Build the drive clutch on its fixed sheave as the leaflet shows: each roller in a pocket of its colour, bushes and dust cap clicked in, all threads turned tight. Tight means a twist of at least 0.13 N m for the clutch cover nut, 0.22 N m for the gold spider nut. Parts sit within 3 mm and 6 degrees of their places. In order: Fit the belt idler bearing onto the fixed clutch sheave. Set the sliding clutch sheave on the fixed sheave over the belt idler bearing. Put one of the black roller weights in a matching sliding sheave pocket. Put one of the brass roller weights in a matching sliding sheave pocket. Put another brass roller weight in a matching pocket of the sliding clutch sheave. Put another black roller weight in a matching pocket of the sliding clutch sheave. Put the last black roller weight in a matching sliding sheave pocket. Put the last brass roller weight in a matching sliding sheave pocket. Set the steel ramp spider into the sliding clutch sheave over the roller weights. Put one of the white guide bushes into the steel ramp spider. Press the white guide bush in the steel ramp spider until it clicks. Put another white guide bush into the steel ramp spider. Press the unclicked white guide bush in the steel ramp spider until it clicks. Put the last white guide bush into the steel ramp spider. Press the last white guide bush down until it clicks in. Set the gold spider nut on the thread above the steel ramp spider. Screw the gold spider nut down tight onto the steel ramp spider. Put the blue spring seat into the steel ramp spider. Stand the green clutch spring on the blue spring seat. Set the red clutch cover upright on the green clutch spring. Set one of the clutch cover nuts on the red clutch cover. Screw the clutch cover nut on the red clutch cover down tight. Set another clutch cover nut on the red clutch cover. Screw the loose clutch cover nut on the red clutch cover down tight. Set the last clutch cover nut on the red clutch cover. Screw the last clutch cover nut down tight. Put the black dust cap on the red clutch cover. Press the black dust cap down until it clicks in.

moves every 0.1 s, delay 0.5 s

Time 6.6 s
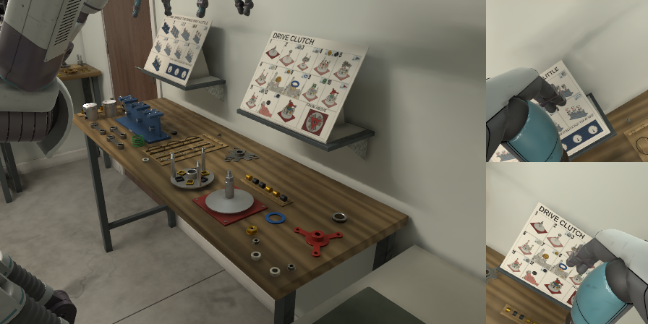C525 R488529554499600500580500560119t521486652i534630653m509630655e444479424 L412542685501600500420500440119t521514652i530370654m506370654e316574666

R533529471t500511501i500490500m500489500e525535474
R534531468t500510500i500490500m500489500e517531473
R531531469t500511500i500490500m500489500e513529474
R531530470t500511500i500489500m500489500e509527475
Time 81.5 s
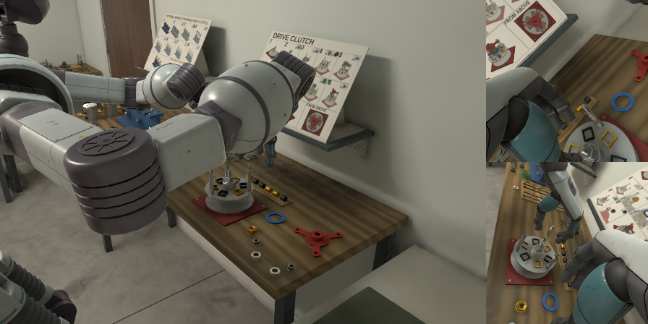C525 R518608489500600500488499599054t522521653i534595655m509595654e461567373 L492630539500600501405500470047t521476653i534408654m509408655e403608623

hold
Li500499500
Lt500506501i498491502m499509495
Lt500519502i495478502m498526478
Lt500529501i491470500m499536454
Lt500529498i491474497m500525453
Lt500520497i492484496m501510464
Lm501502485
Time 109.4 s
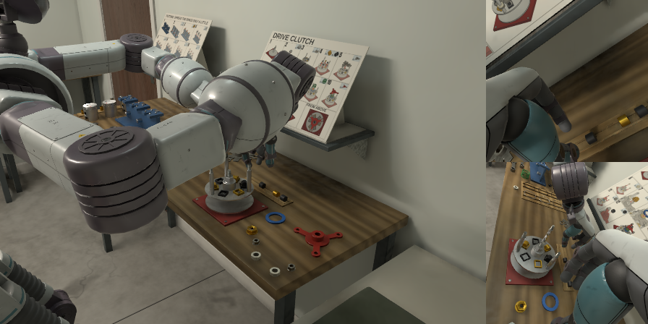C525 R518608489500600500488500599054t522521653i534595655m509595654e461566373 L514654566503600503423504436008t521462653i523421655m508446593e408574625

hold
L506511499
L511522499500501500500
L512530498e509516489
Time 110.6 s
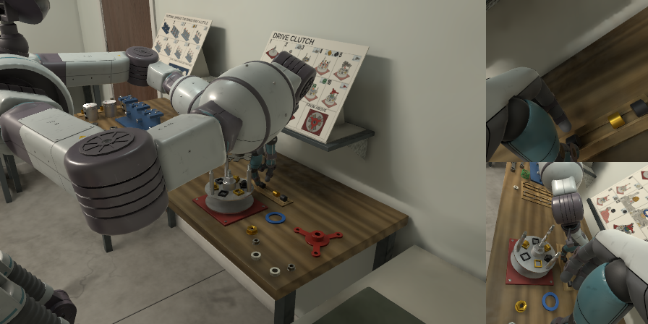C525 R518608489500600501488499599054t522521653i534595655m509595654e461567373 L520670567503600504423505436008t521462653i523421655m508446593e412584620

L500499501t501497500i501505500
Lt501496500
Lt500501500
Lt500497499i500503499
Lt501494498i501506498m500500497
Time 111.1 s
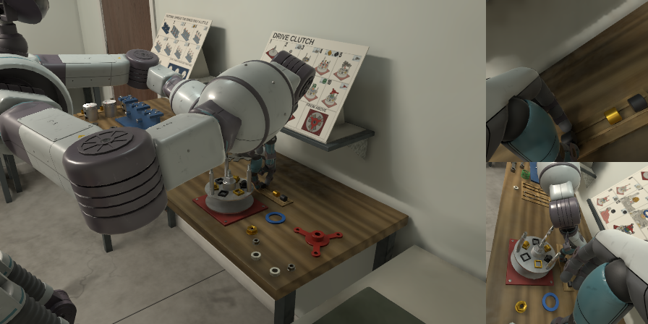C525 R518608489500600500488499599054t522521653i534595655m509595654e461567373 L520671567503600504423505436008t521462653i523421655m508446593e411585620

Lt501490497i501508497m500501496
Lt501491498
L500498499t501491498i501508498m500500496
L500488499500501500500m500500496e499491502
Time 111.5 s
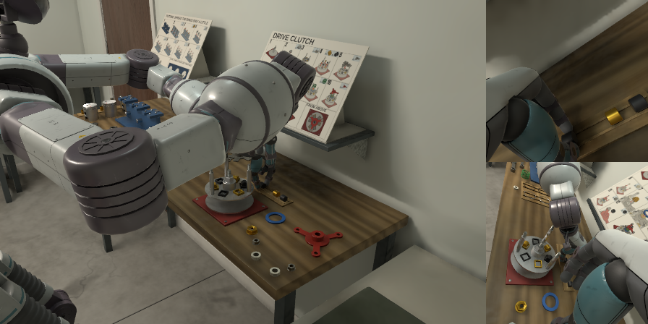C525 R518608489500600500488499599054t522521653i534595655m509595654e461567373 L520670567503600504423505436006t521462653i524425655m508446593e411585620

L499478498500502500500m500500496e498484504
L494471494499508501500m500500496e494480510
L489472489499515502500e489481515
L487472488499519502500m500500496e487480517
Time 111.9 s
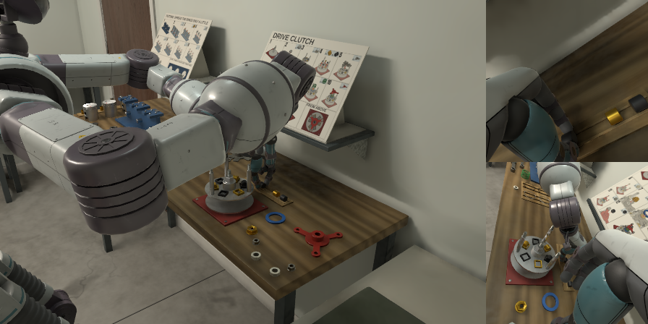C525 R518608489500600500488499599054t522521653i534595655m509595654e461567373 L520670567503600504423505436004t521460653i524426654m508446588e411585620

L488472488499520502500e486480516
L489475488498520503500m500499497e488483514
L491474488498520503500e489483512
L493475488499520503500
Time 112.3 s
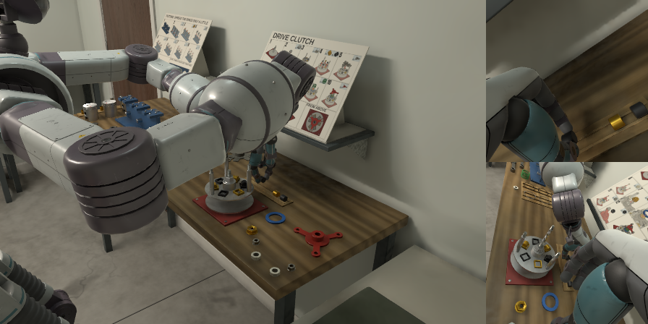C525 R518608489500600501488499599054t522521653i534595655m509595654e461567373 L517661564503600503417504445004t521460653i524426655m509446583e409578624

L494473489499520503500m500499499
L495474489499520503500
L495475489499520503500
L495476488499520503500e495486503
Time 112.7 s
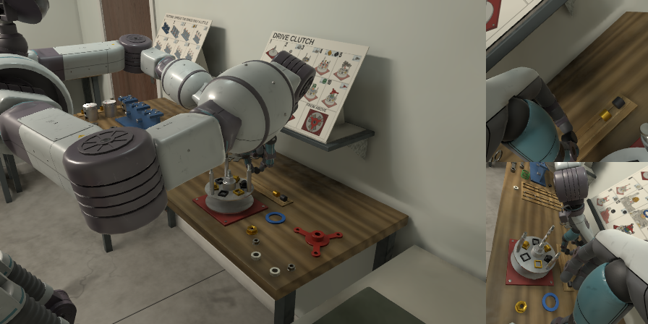C525 R518608489500600501488499599054t522521653i534595655m509595654e461567373 L513651560501600502406501467004t521460653i524426655m509445580e404570629

L495478487500520503500
L494481486500520503500
L494485484500520503500
L494486484500520503500
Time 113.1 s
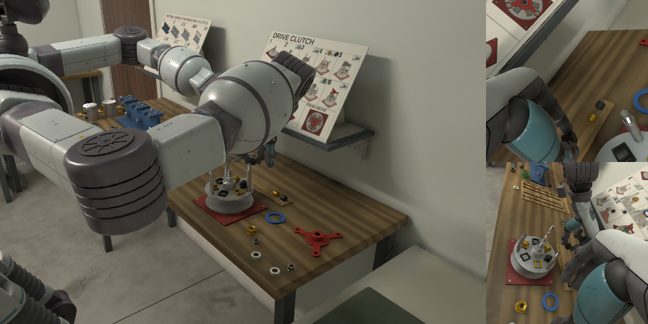C525 R518608489500600501488499599054t522521653i534595655m509595654e461567373 L510640555497600502400498494005t521460653i524426655m509444579e401565632

L494488483500520502500
L493491482501519502500e505499495
L492494481501519503500e507500493
L493494480501520503500e509503491
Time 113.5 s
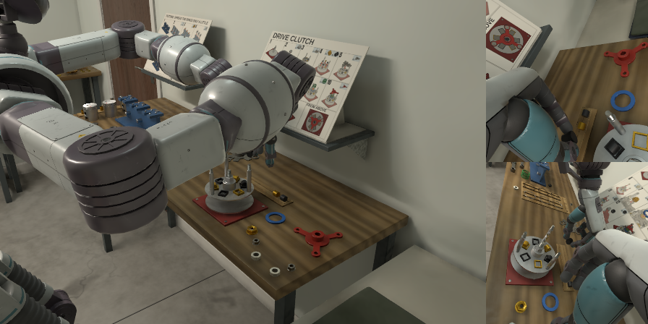C525 R518608489500600500488500599054t522521653i534595655m509595654e461567373 L508632550494600503403494522005t521460653i524426655m509444579e401561632

L493496479501520503500e509507491
L492499480501520502500e510508490
L492501481501520502500
L492503483501520502500
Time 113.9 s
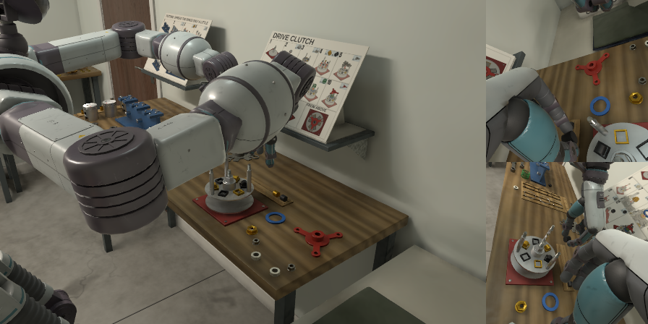C525 R518608489500600500488500599054t522521653i534595655m509595654e461567373 L505628543493600507413491548005t521460653i524426655m509444579e403561630

L491504484502519502500
L491506487502519502500
L491508488502520502500
L491511491502520501500e508510491
